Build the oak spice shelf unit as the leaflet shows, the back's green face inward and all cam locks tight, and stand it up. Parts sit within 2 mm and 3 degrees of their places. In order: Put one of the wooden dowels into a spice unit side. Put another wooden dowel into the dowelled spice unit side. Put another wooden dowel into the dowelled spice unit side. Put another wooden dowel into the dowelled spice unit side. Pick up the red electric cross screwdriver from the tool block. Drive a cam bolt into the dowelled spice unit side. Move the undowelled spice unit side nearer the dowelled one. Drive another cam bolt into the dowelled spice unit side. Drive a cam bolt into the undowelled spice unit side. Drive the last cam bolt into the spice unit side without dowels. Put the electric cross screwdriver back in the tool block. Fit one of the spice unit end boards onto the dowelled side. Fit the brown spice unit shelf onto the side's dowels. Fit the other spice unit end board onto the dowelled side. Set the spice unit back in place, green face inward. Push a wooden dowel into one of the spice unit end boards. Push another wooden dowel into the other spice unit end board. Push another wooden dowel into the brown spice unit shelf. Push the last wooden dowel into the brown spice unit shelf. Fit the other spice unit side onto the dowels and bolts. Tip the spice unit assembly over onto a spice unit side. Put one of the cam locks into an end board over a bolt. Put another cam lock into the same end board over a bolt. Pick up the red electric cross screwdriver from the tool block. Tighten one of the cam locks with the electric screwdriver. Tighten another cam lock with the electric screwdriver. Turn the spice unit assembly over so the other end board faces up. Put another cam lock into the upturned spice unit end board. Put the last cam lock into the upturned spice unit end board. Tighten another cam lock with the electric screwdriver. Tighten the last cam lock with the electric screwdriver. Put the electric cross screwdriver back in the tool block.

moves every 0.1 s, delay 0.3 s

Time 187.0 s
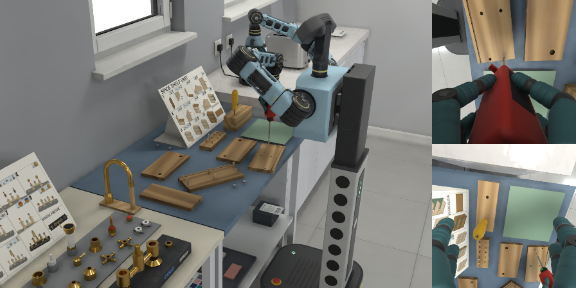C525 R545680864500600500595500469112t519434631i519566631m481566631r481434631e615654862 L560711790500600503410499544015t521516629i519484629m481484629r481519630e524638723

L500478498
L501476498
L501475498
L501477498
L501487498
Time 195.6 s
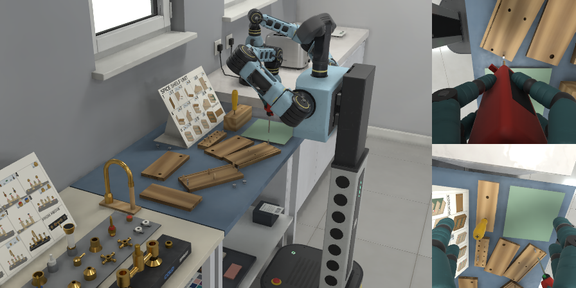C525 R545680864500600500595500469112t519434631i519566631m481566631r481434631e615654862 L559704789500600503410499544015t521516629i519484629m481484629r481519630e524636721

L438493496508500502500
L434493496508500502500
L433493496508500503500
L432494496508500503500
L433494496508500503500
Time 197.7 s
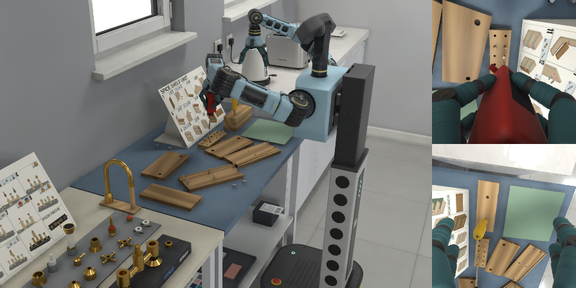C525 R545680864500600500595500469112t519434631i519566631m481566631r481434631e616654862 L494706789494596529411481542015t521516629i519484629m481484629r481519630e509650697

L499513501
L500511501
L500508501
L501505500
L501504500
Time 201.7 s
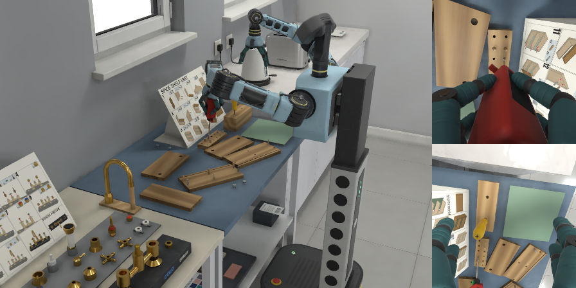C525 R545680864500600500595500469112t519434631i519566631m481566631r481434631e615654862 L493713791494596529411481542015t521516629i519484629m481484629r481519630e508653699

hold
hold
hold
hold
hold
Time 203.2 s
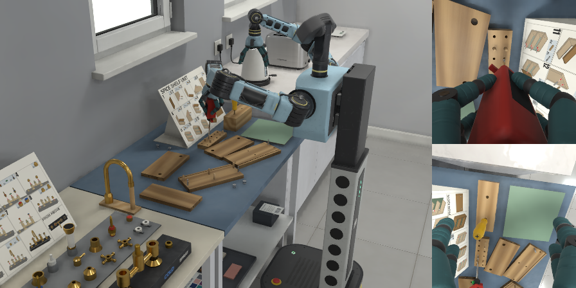C525 R545680864500600500595500469112t519434631i519566631m481566631r481434631e615654862 L493713791494596529411481542016t521516629i519484629m481484629r481519630e508653699

hold
R503503490500501500500t500503500i500497500m500496500r500504500 L501493497
R504507479500503500500t500512500i500488500m500488500r500512500 L502485495
R505516466501506500500r500512500 L502474494
R506524456500508501500t500510499i500490499m500490499r500511499 L503467492
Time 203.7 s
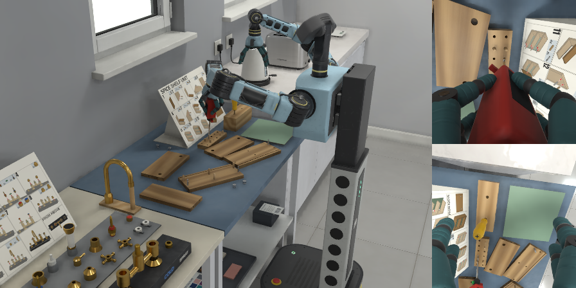C525 R545680864500600500595500469112t519434631i519566631m481566631r481434631e615654862 L493713791494596529411481542016t521516629i519484629m481484629r481519630e508653699

R506532447500509501500t500510499i500490499m500490499r500511499 L506465488499500500500
R505536442499511500500t500511500i500490500m500489500r500512500 L509468482497500500500
R504539439499511500500t500512500i500489500m500488500r500513500 L516477471495500499500
R504540438499512500500t500512500i500488500m500488500r500513500 L521485461492500498500
R504540437499512500500t500512500i500489500m500488500r500512500e484500498 L526491453490500497500e506490473
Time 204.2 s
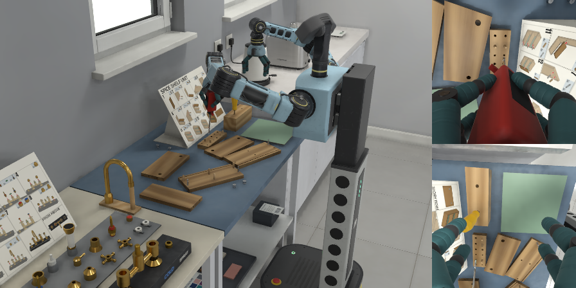C525 R547689848499600501591501460084t519451631i519550631m481551631r481450631e618657864 L494702788493596528411481542016t521516629i519484630m481484629r481519630e509650697

R505540437499512500500t500512500i500489500m500488500r500512500e479498496 L529493449489500497500e507490472
R505539438499511500500t500512500i500488500m500488500r500512500 L530494447488500497500e507493471
R505539438498511500500t500507500i500488500m500488500r500511500 L529495448488500497500e507495472
R505540438498511500500t500505500i500493500m500495500r500505500 L526497454489500497500e506497477
R505540438498512500500t500503500i500494500m500495500r500504500 L521499463491500497500e505498482
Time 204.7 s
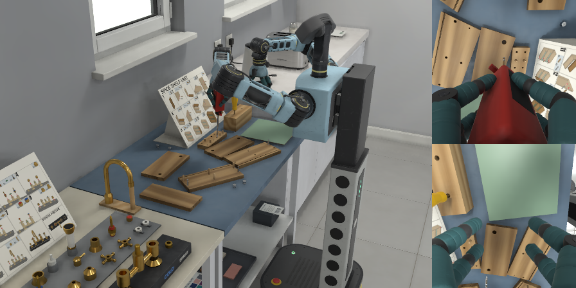C525 R548706822500600502583501444050t519469631i519535631m481534631r481468631e613658863 L504697771496598517411489544016t521516629i519484630m481484629r481519630e511645686

R505540438499512500500t500504499i500495499m500495499r500504499 L515504475493500497500
R505540438499512500500t500510497i500485496m500485496r500515496 L509510485
R505540439499511501500t500504499i500494498m500494498r500505499 L505515493
R505538443499511501500t500498501i500502501m500502501r500498501 L502516497
R504534453498509501500i500506502 L502511499
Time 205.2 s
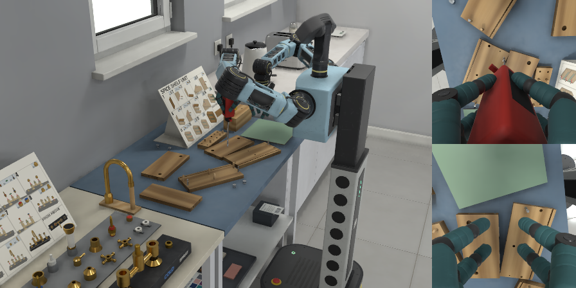C525 R550723796500600501572501431030t519477631i519524631m481523631r481477631e597657858 L513697754499600504410498544016t521516629i519484630m481484629r481519630e514644676

R504531465498507500500 L502505499
R503529478
R502529489m500501500 L502499500
R501527496
R501523499500500501500
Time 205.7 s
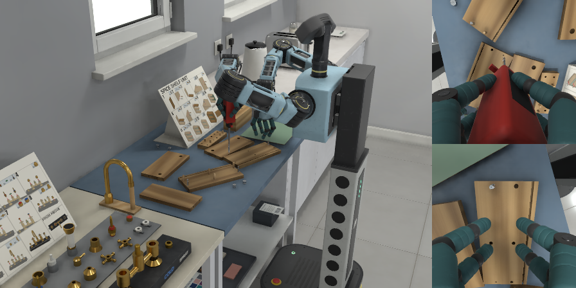C525 R552738776501600501562500422029t519477631i519522631m481523631r481478631e577661846 L513702753500600503410499544016t521516629i519484630m481484629r481519630e513645675

R501515500
hold
hold
hold
hold
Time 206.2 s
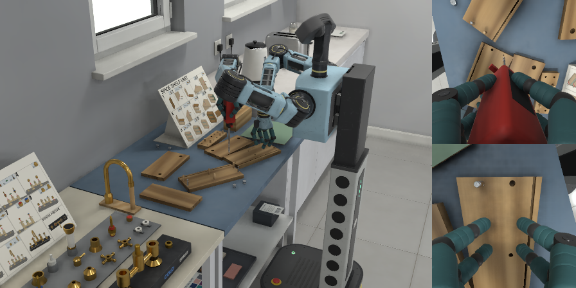C525 R552748774500600500562500421029t519477631i519523631m481523631r481477631e573667843 L514702753500600503410499544016t521516629i519484630m481484629r481519630e513646675

hold
hold
R501499501 L502498501
hold
hold
R501500501
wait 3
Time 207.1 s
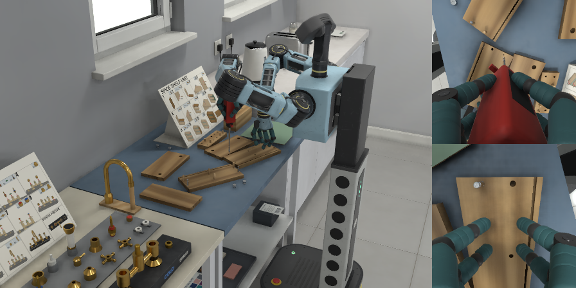C525 R552748775500600500562500421029t519477631i519523631m481523631r481477631e573667843 L514702753500600503410499544016t521516629i519484630m481484629r481519630e513645675

R501505499
R501510499
R502513499e497504498
R502512500
R501510500
R501508500
R501505500 Lt498475486i499538475m499537475r499460475
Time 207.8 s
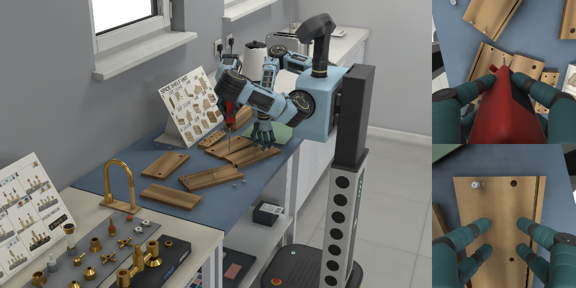C525 R552751775500600500562500421029t519477631i519523631m481523631r481477631e573668842 L514702753500600503410499544016t521516629i519484630m481484629r481519630e513645675

Li499538475m499537475r499460475
Ri500501500 Li499538475m499537475r499460475
hold
hold
L501503501
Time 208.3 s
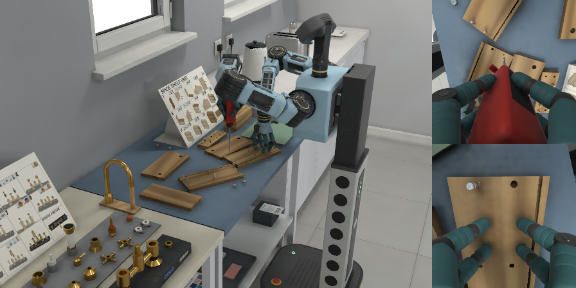C525 R552754774500600500562500422029t519477631i519522631m481523631r481477631e572669842 L514702753500600503410499544015t522515629i519484630m481484629r481519630e513645675

Ri500502500r500499500 L501508501
L501513501499500500500
L501514500
Ri500501501 L501512500
L502510500
L501507500500500501500
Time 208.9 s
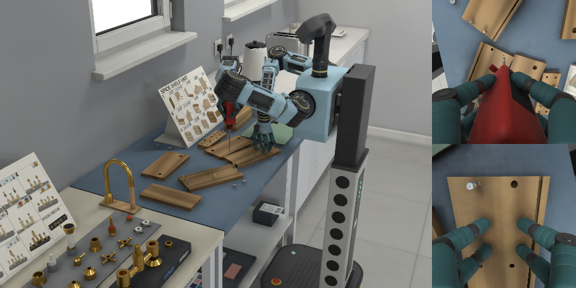C525 R552754774500600500562500422030t519477631i519523631m481523631r481477631e572669842 L514705754500600503410499544015t522515629i519484630m481484629r481519630e512646676

Rm500501501r500499501 L501505500
L501504500
L501504500
hold
L501501500
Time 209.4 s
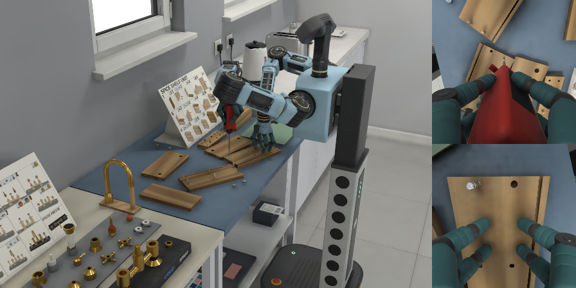C525 R552754774500600500562500422030t519477631i519523631m481523631r481477631e572669842 L514710754500600502410499544015t522515629i519484630m481484629r481519630e512648676

hold
Rt500501500
hold
hold
L501502500
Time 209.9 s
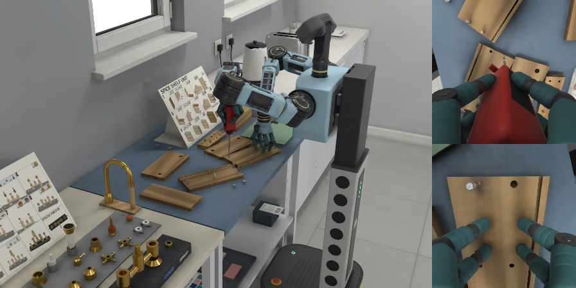C525 R552754774500600500562500422030t519477631i519523631m481523631r481477631e572669842 L514711754500600502410499544015t522515628i519484630m481484629r481519630e511648677

L501503500
L501504499
L500505499
Rm500502500r500499500 L500505499
hold
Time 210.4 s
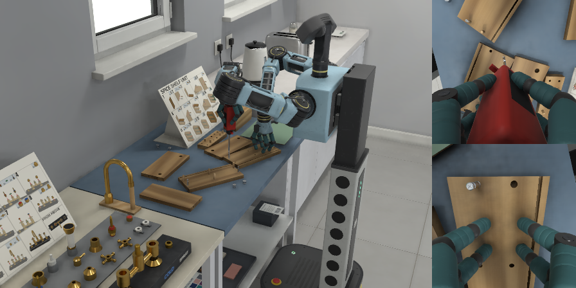C525 R552754774500600500562500422030t519477631i519523631m481523631r481477631e572669842 L514711754499600502410498544015t522515628i519484630m481484629r481519630e511648677

Rm500502501 L501506499
L501506499i499538475m499537476r499460476
L500507499
L500507499
Rt499500500 L500508499t496477488r500459474
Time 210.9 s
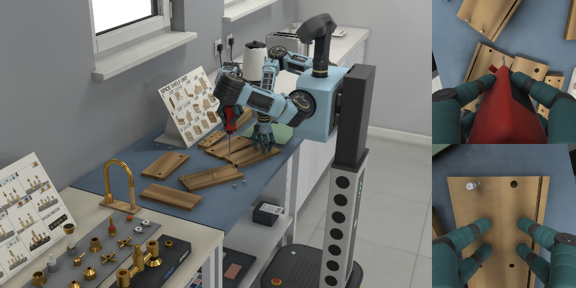C525 R552754774500600500562500422030t519477631i519523631m481523631r481477631e572669842 L514711754499600503410498544015t522515628i519484630m481484629r481519630e511648676

L500509499
hold
Rt500499500r500501500 L500510501
L500510501
Rm500503500 L501511499
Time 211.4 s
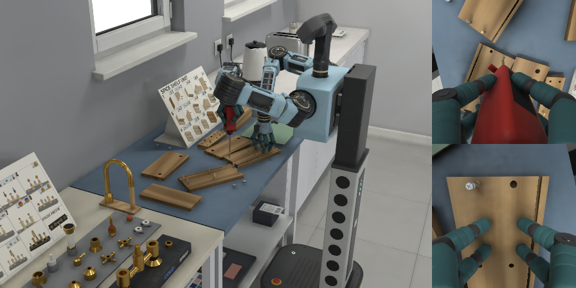C525 R552754774500600500562500421029t518477631i519523631m481523631r481476631e572669842 L514711753500600502410499544015t521516628i519485629m481485629r481519631e511648677

L500512498
Rt501499500i500502500
L499512500
L500513500
Ri500502501 L500515500
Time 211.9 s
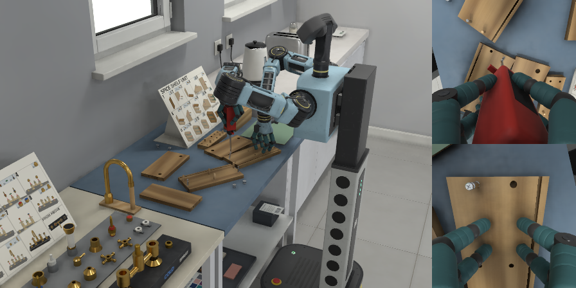C525 R552754774500600500562500421029t518477631i519523631m481524631r481477631e572669842 L514711754499600502410498544015t521516629i519485629m481485629r481520631e511649677

Rm500501501 L500516500
hold
Rt500500501
Ri500503501
Rt500501500
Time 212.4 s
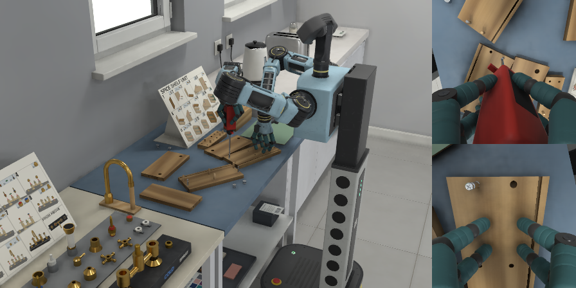C525 R552754774500600500562500421030t519476631i519523631m481524631r481477631e572669842 L514711754499600502410498544015t521516628i519485628m481485629r481520631e511648677

hold
Rm500501501
hold
Ri500503501
Rt499500500
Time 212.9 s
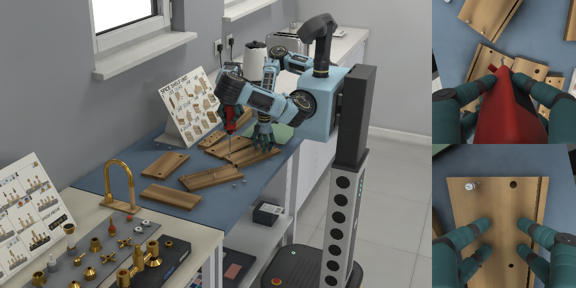C525 R552754774500600500562500421030t519477631i519523631m481523631r481477631e572669842 L514711754499600502410498544015t521516628i519485628m481485629r481520631e511648677

hold
hold
hold
L499510500
Ri500504501 L499503500
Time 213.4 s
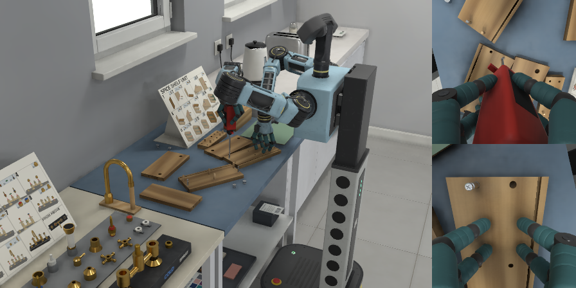C525 R552754774500600500562500421029t518477631i519523631m481523631r481477631e572669842 L514711754499600502410498544015t521516628i519485628m481485629r481520631e511648677

Rm500501500 L499495500
Rt501500500 L499487500e504494498
Rr500499500 L500480500
L502477500
Rm500499500 L502483500
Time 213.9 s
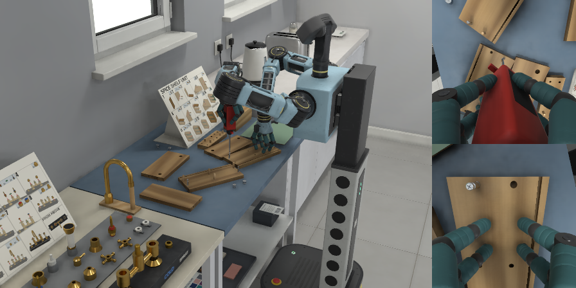C525 R552754774500600500562500422030t518478631i519524631m481524631r481478631e572669842 L514710754500600501410499544016t521516629i519485629m481484629r481519631e511648677

Ri500501500r500498500
Ri500501501m500499501
Rr500498501
Rt500499501m500498501r500499501
Rm500498500
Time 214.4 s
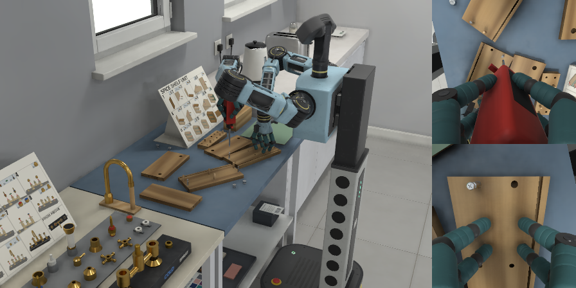C525 R552754774500600500562500422031t519477631i519524631m481524631r481477631e572669842 L514704754500600502410499545016t521516629i519485629m481484629r481519631e513646676

Rr500501500
Rt499500500i500501500
L500500500
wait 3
L502499496502500500500
Rt500500499m500498499 L503499492504500501500
Rr500501499 L504499488506500502500
L504499486508500502500
Ri500499500m500499500r500501500 L504500485508500502500
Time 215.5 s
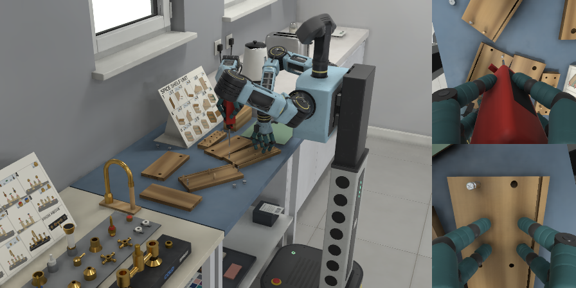C525 R552753774500600500562500422030t518477631i519524631m481524631r481476631e572669842 L514704753500600502410499544016t521516629i519485629m481484629r481519631e513646676

Rm500501500 L504500485509500502500
Rt500500501 L504501488507500502500
L504501491506500501500
L503501495
hold
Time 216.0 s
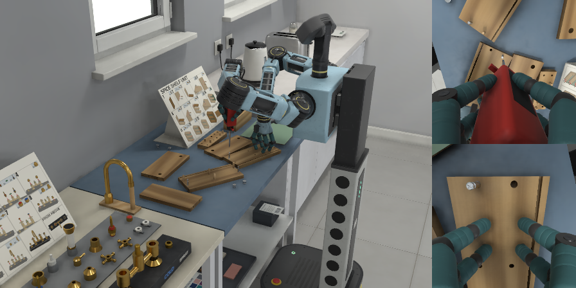C525 R552754774500600500562500422030t518477630i519524631m481522631r481477631e572669842 L515704748497599514411491544016t521516629i519485629m481484629r481519631e515650664

hold
hold
Rt501499500 L501504501
Ri500499500 L501509501
L501512501
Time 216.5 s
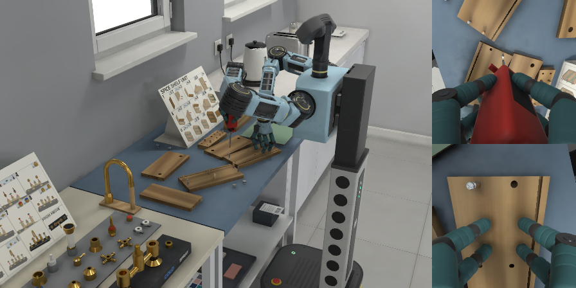C525 R552754774500600500562500422030t518477631i519524631m481523631r481477631e572669842 L516705746496598519411488543016t521516629i519485629m481484629r481519631e517652659

Ri500498500 L501511501
Ri500498501m500500501 L501509501
L501507501
L501505501
L501504501500500501500
